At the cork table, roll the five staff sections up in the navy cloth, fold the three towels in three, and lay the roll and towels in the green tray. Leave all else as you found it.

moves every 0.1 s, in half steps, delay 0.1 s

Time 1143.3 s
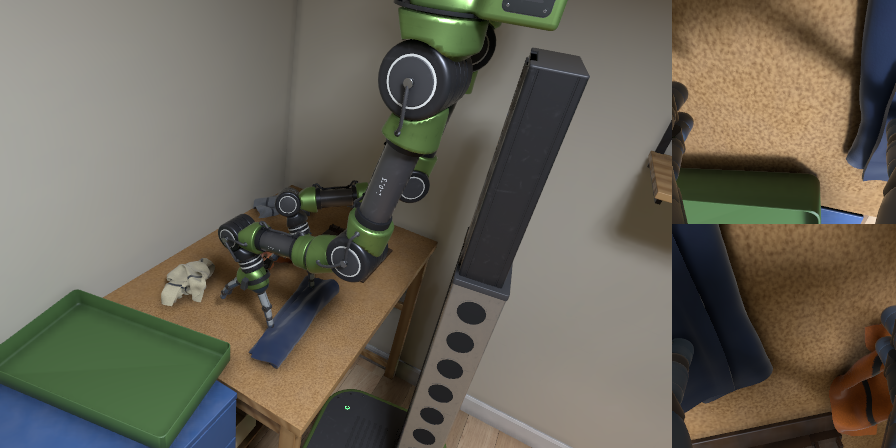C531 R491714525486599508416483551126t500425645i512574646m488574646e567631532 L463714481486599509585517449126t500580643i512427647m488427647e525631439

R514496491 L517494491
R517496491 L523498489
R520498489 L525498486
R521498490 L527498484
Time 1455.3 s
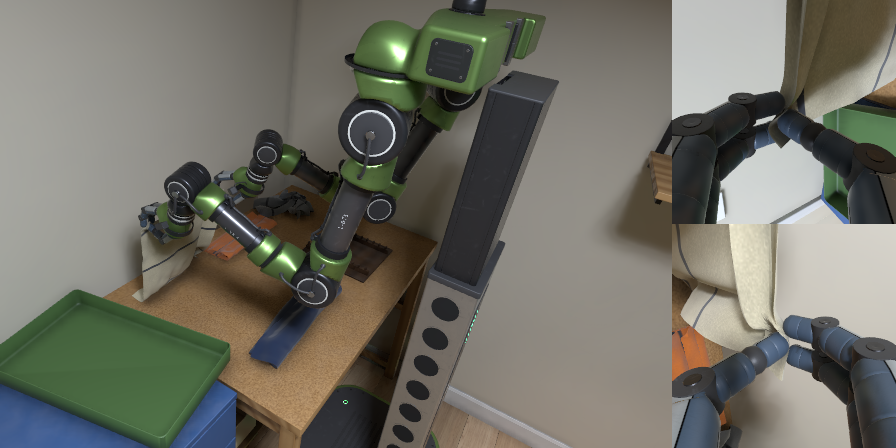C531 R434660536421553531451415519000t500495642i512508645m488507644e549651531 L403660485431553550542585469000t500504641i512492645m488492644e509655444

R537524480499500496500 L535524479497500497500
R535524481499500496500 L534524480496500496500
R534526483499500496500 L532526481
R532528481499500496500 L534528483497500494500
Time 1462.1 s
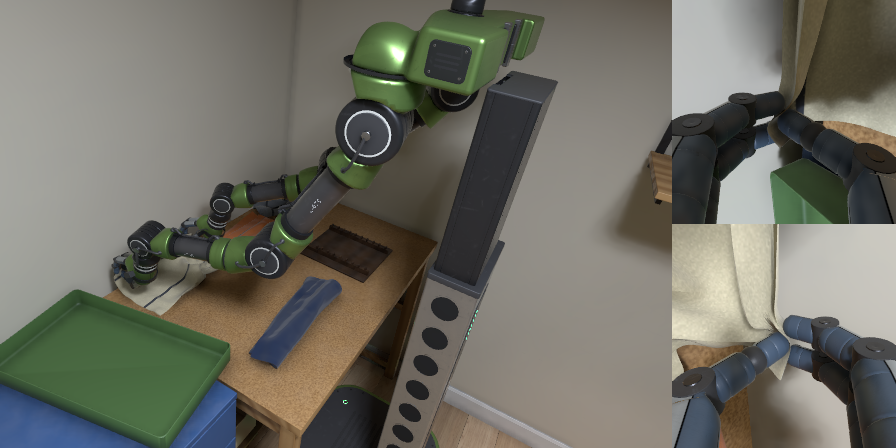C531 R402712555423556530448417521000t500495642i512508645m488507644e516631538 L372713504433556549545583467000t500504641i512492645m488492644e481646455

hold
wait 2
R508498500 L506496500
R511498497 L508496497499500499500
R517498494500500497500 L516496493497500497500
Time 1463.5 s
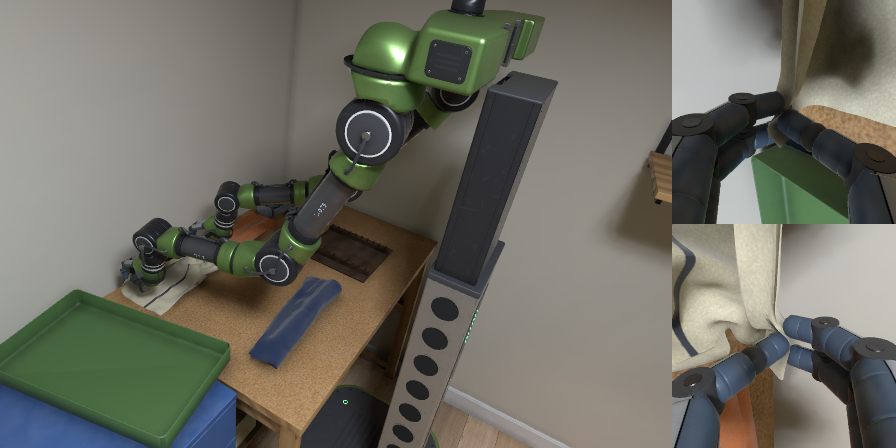C531 R412712550429565528440424524000t500495642i512508645m488507644e524638536 L381713499439565545552576462000t500504641i512492645m488492644e487649453

R532504484494500486500 L532504481491500489500
R531506483494500486500 L531504483491500489500
R531506483496500487500 L531506483491500489500
R532508481496500487500 L532506481491500489500
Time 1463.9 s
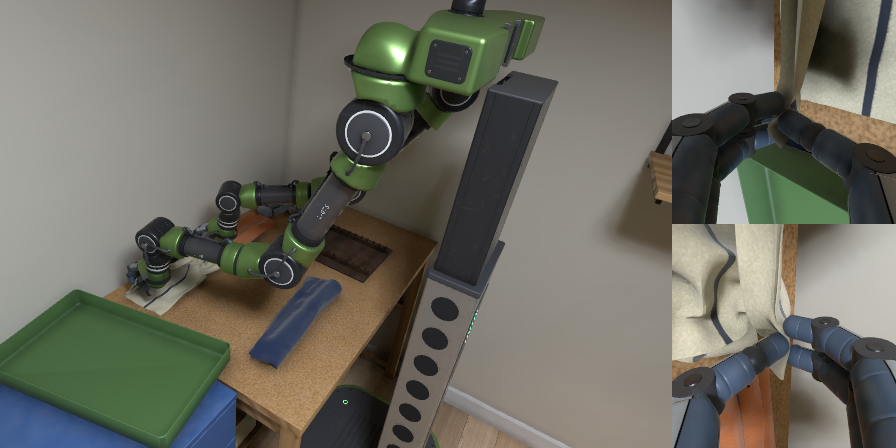C531 R417714546435572526433430526000t500495642i512508645m488507644e526640535 L387714495444572541558570458000t500504641i512492645m488493644e489650452

R535508481496500487500 L534508483491500489500
R535508481496500487500 L535508481491500489500
R537510483496500487500 L535510481491500489500
R532512484494500489500 L531512483491500492500
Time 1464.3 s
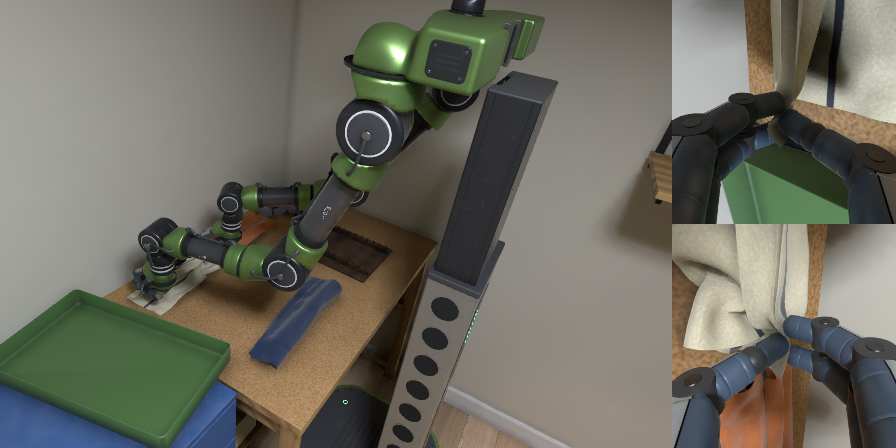C531 R422715543440576524429435528000t500495642i512508645m488507644e527641535 L392716492448576538562564455000t500504641i512492645m488493644e491651451

R525516486494500489500 L525516486491500492500
R516520493496500490500 L517520491493500490500
R508524497497500492500 L508524497494500492500
R503526500497498494500 L503526500
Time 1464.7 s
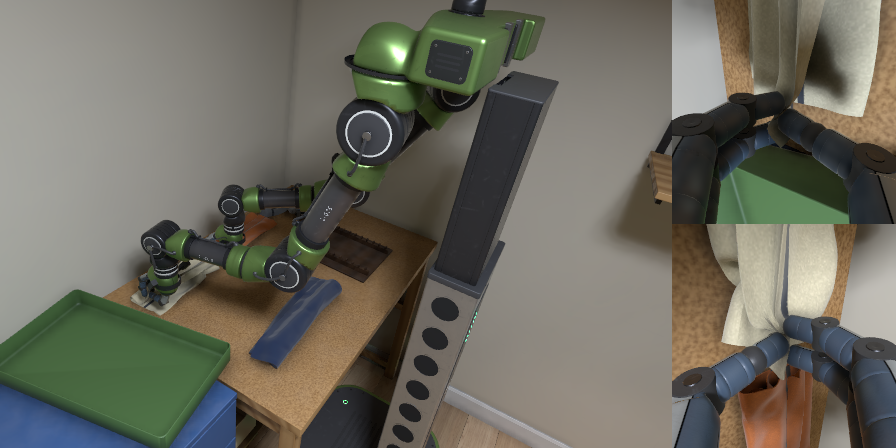C531 R426719541445581522425441529000t500495642i512508645m488507644e527640535 L396719490453581534566558452000t500504641i512492645m488493644e491651452

R503528500497498494500 L500526500497500497500
R501520501 L501520499497500497500
R504514501 L503514500
hold
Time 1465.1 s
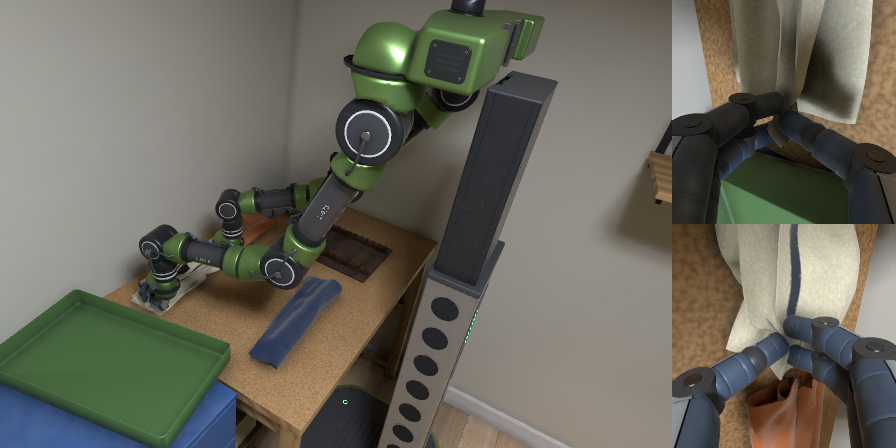C531 R426723541447582520423443530000t500495642i512508645m488507644e524638535 L395723490454583533567556451000t500504641i512492645m488493644e490650452

hold
hold
L506500497
R503500500 L510500496501500501500
R507500499 L518502490503500503500
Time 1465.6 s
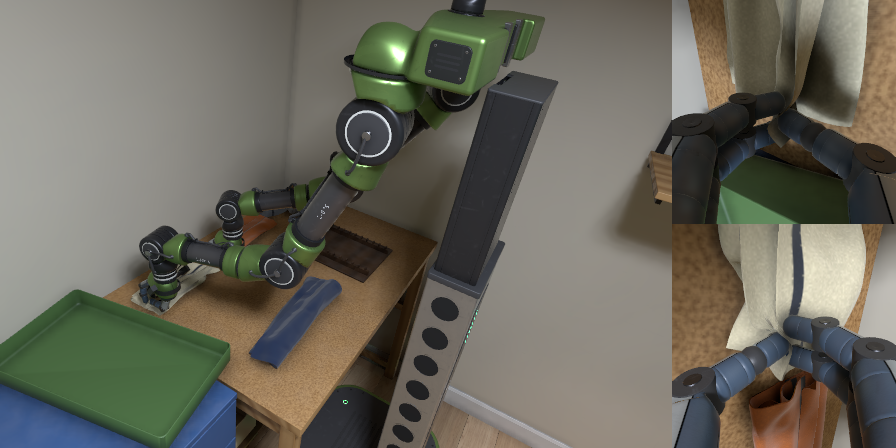C531 R426724541447583520423443530000t500495642i512508645m488507644e523638535 L396724490455583533567556451000t500504641i512492645m488493644e489650452

R508500497 L524500487503500506500
L524500487
R507498499 L518500490
L511500494501500501500
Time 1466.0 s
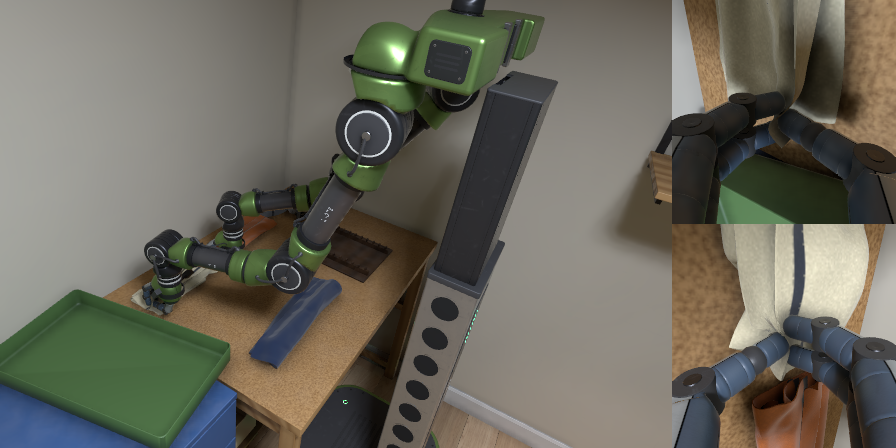C531 R427724540447583520423444530000t500495642i512508645m488507644e524638535 L399725488453581534566558452000t500504641i512492645m488493644e494652450

hold
hold
hold
R506496500 L504496499t500487494
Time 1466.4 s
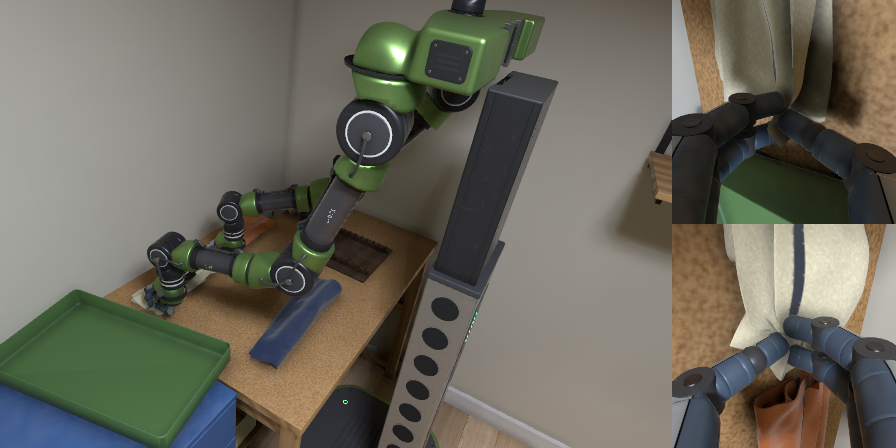C531 R427724540447583520423444530000t500495642i512508645m488507644e524638535 L400725487453581535565559452000t500504641i512492645m488493644e496652450

R507496499t500506497i500494497m500495498 L506496497t500495497i500505497m500503498
R508494497t500489502i500509500m500510501 L508494497t500512503i500491501m500490502
R508494497t500478503i500519501m500519502 L508494497t500523504i500481502m500481502
R508494497t500476504i500520502m500521502 L508494497t500525504i500480502m500480502
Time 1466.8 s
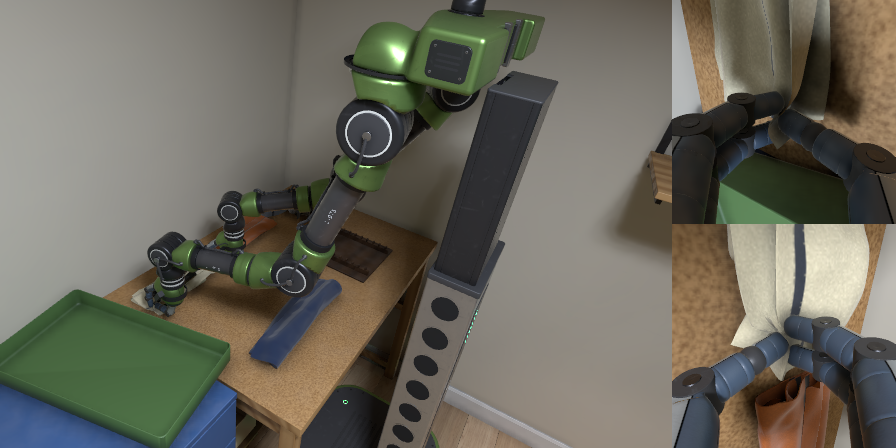C531 R428724540447583520423444530000t500493642i512509645m488509645e525639534 L400725487452581535565559452000t500506641i512491644m488491644e496652449

R507494499t500485502i500513501m500513501 L507494499t500515502i500487501m500487501
R507494499 L507494499
R507494499t500499500 L508496497
R508494497 L508496497
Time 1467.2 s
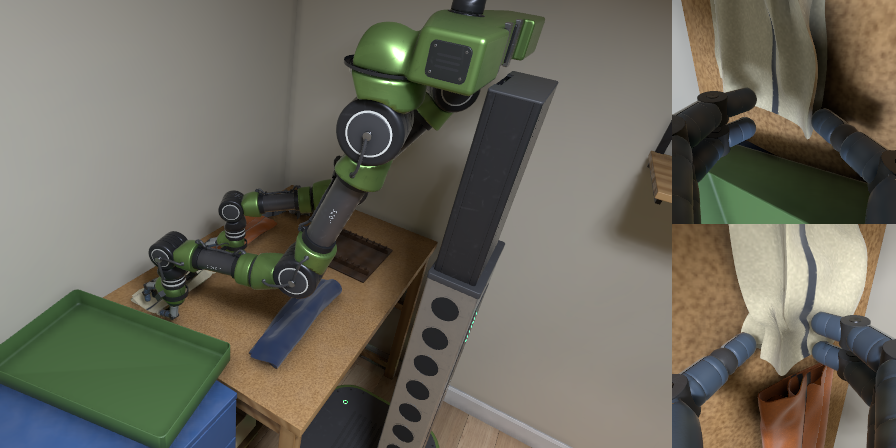C531 R428723540447583520423444530039t500471646i512528646m488528646e527640534 L401724487452581535565559452039t500529645i512472646m488472646e497653449

R510494496 L508494497
R511492494 L511492497
R514490491 L517490494
R525486486 L527486490
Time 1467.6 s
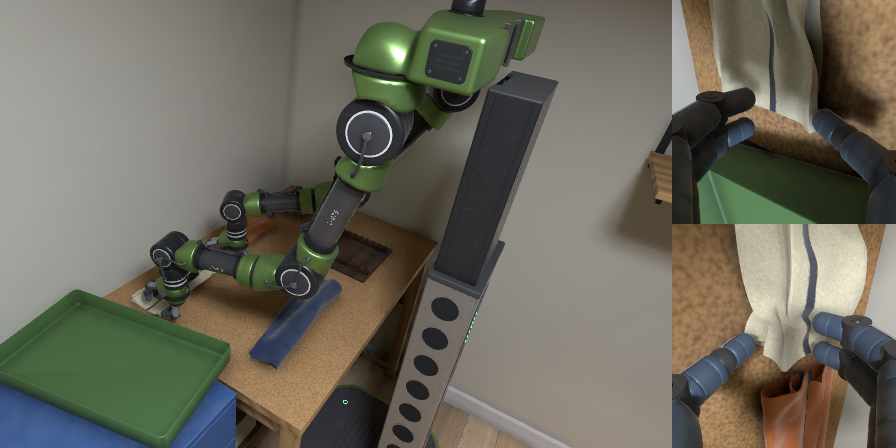C531 R430723539447583520423444530040t500471646i512528646m488528646e528641534 L402723486452581535565559452040t500529645i512472646m488472646e499653449

R535480479 L537480486
R545472477500502500500 L547472481
R549464479 L551464480
R551460486501504501500 L552458481
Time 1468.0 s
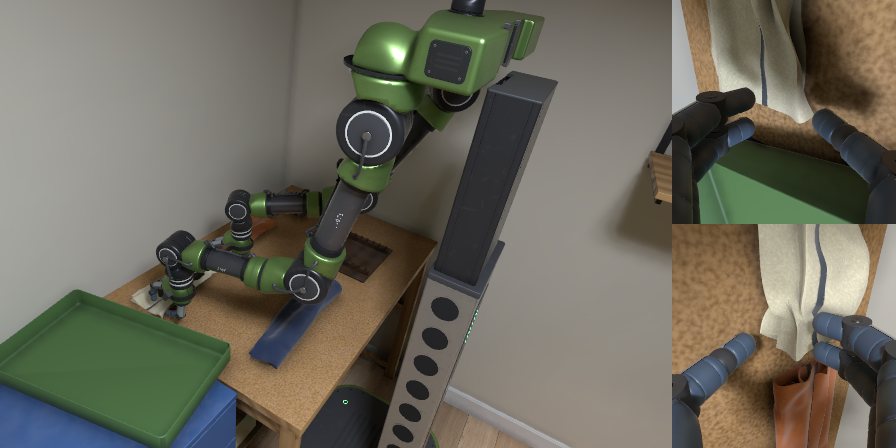C531 R434720536447583520423444530040t500471646i512528646m488528646e535645533 L408721484453581535565559452040t500529645i512472646m488472646e505655446

R551458491501504504500 L551456483501500501500
R551456500503506506500 L548454486
R552454507503506506500 L545452486503500503500
R552450515503506506500 L544446487
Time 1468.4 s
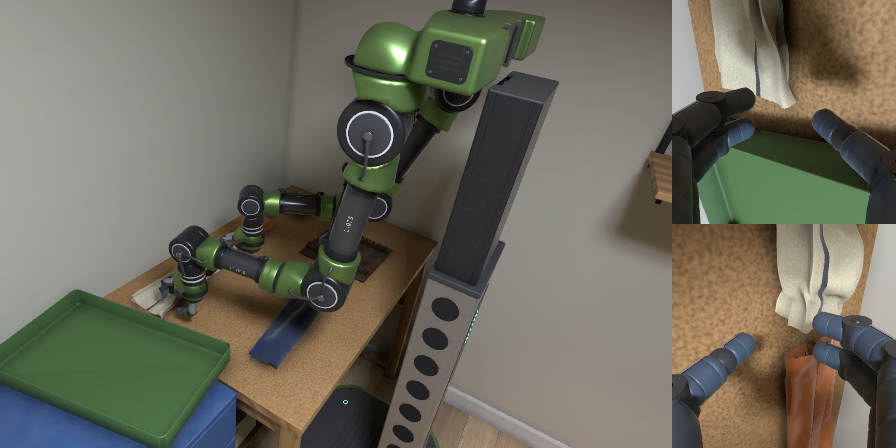C531 R443713534446581522425442531040t500471646i512528646m488528646e546650533 L416713481452580535565559453040t500529645i512472646m488472646e514656443

R551448522501504504500 L542444488
R547450529501504504500 L538446490500500503500
R540454531501504504500 L531452491
R530464527 L523462494
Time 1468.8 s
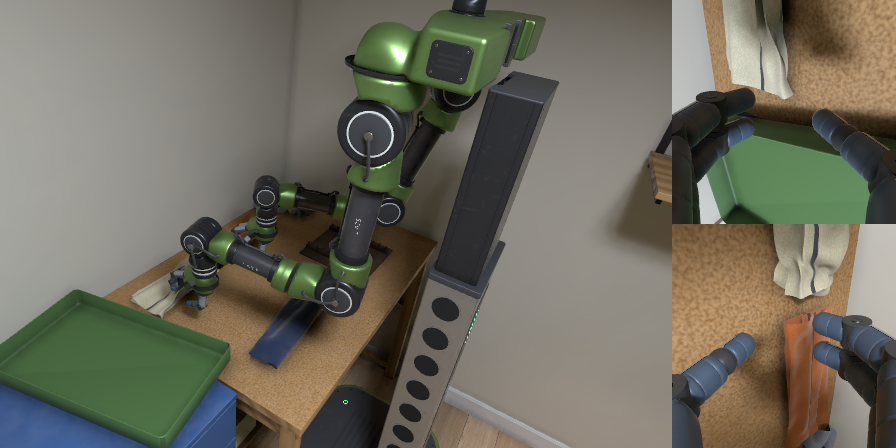C531 R451704537445580524427440533040t500471646i512528646m488528646e555654534 L423704478451580536564561453040t500529645i512472646m488472646e521657441

R521474518501504501500 L514474497501500501500
R511486511 L508486500
hold
hold
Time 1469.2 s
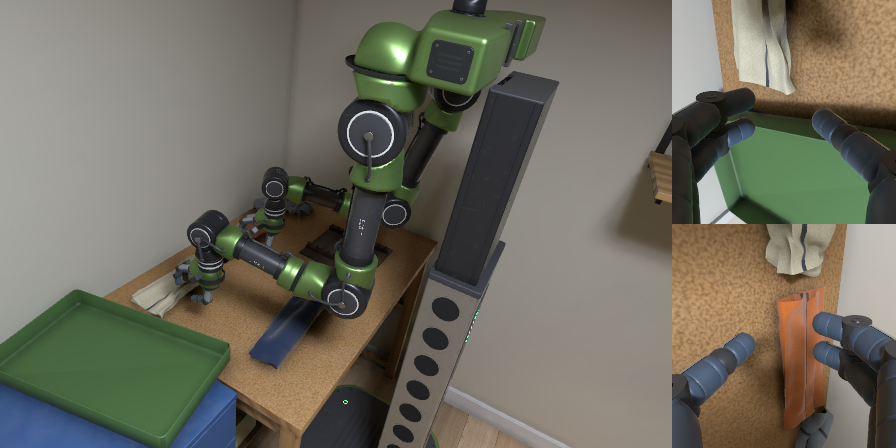C531 R455699541444579526429438534040t500471646i512528646m488528646e559655534 L426699478450579536564561453040t500529645i512472646m488472646e524657440

hold
hold
hold
R501500499
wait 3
B500499500
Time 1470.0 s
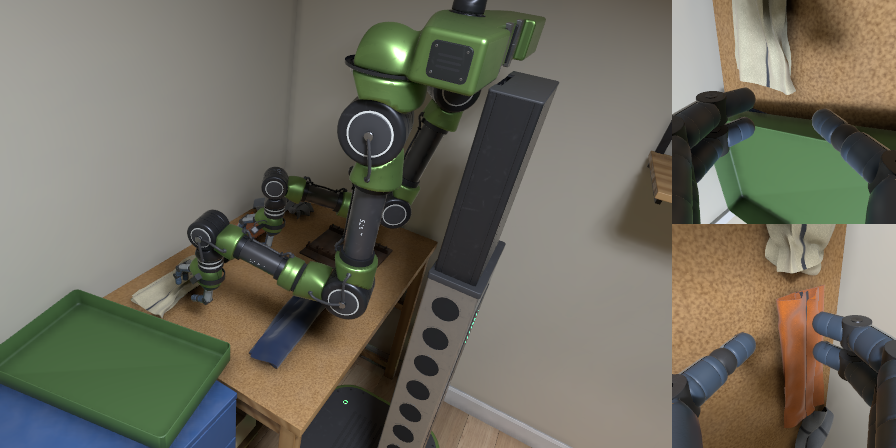C531 R455699541445579526429439534040t500471646i512528646m488528646e559655534 L426699478450579536564561453040t500529645i512472646m488472646e524657440

B502492500
B504480500
B507465500
B509453499
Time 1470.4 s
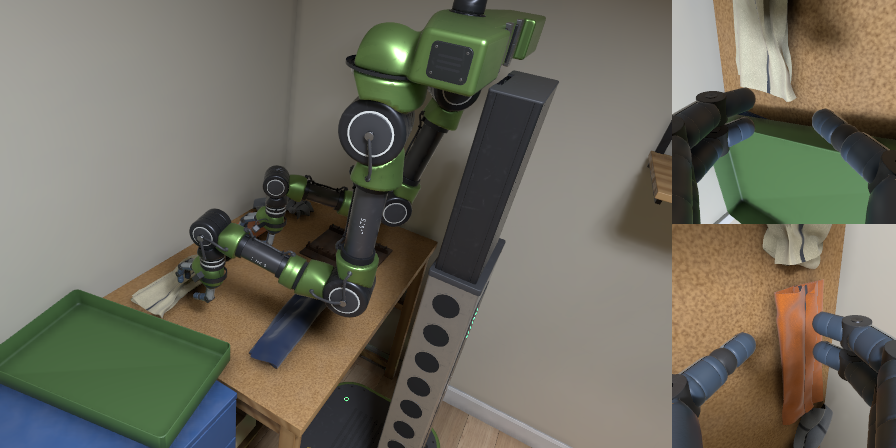C531 R456699545445579527429438533040t500471646i512528646m488528646e561655538 L427699482450579537564562454040t500529645i512472646m488472646e525657444

B511445499
B512441500
B512442500
B511447499
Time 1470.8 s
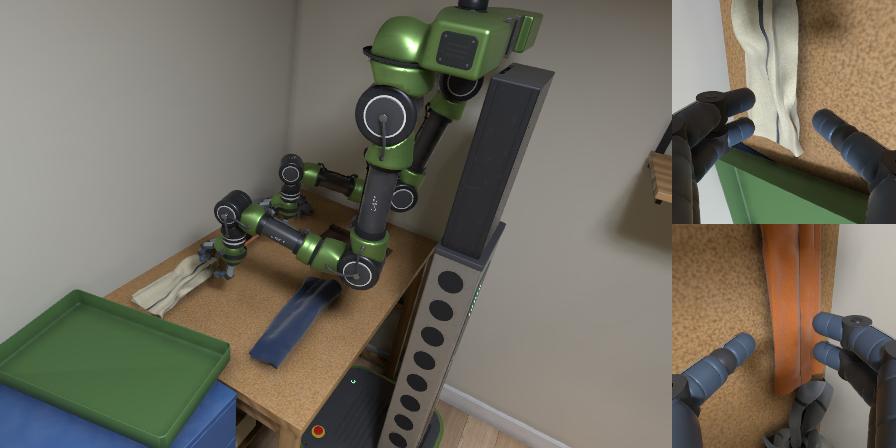C531 R466699570444579526429439534040t500471646i512528646m488528646e569655559 L436699507450579536563561453040t500529645i512472646m488472646e533657465

B509456499
B507467500
B504481500
hold
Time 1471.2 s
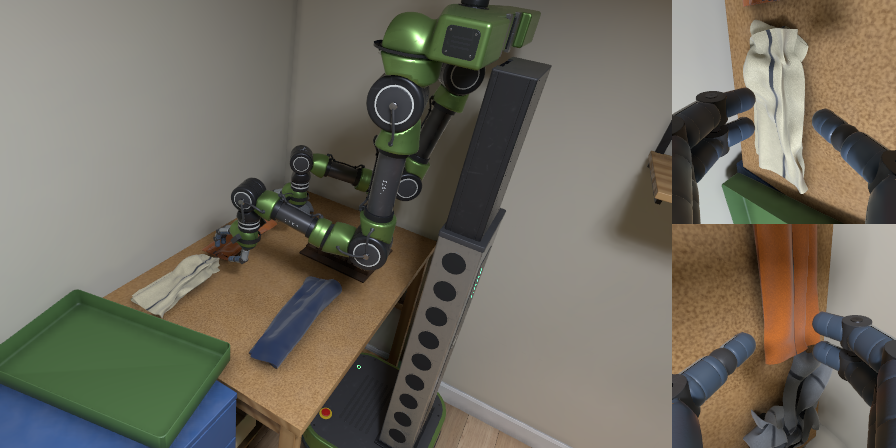C531 R472699586444579526429439534040t500471646i512528646m488528646e575655578 L442699523450579536563561453040t500529645i512472646m488472646e540657484

hold
hold
hold
hold
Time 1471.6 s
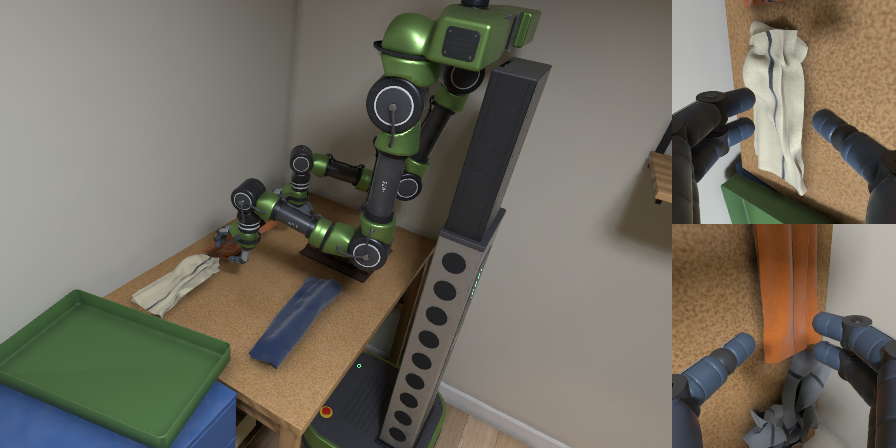C531 R471699585445579527429438534040t500471646i512528646m488528646e576655579 L442699522450579536564562453040t500529645i512472646m488472646e540657485

hold
hold
hold
hold
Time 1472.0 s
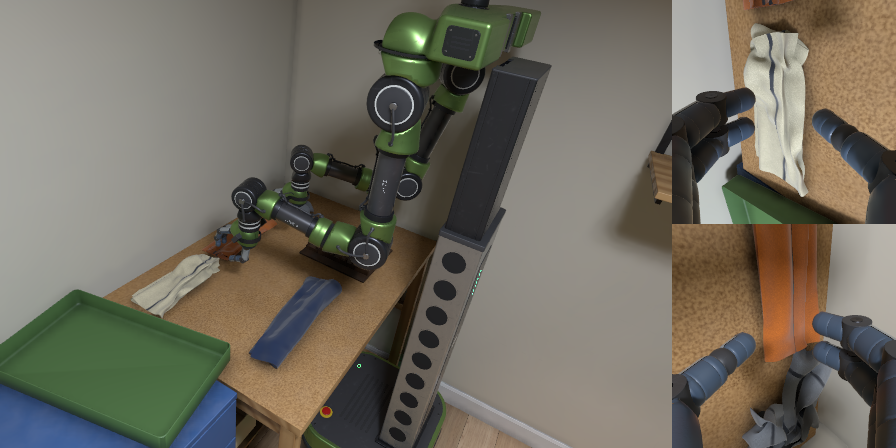C531 R472699586445579527429439534040t500471646i512528646m488528646e576655579 L442699524450579536563561453040t500529645i512472646m488472646e540657485

R504498504 L506500506501500499500t500497500i500503500m500503500
R510498516 L510502518503502497500t500495500i500505500m500504500
R517498534501502501500 L520504540504504493500m500504500
R524498549501502504500 L529506559506506489500t500497500i500504500m500504500
